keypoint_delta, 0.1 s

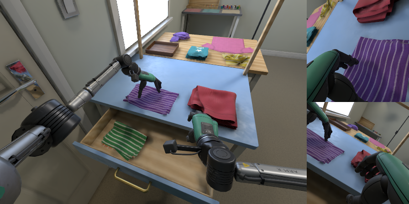R 117 412 286, -9 88 46, 25 -43 87, 50, tips 15 14 124, 21 80 125, 4 79 125, -13 79 122, -27 82 109. L -36 457 546, 0 100 0, -91 0 -40, 96, tips 15 11 123, 21 -100 126, 4 -104 125, -13 -105 121, -28 -103 103. Base. Head 14 36. Camera 1277, -3 69 72, 100 4 0

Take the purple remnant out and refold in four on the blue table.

R501501500498502496501498504t500500500i500500500m500500500r500500500l500499500 L501510500499499502499499501t500499500i500496498m500500500r500500500l500500500 B500500500
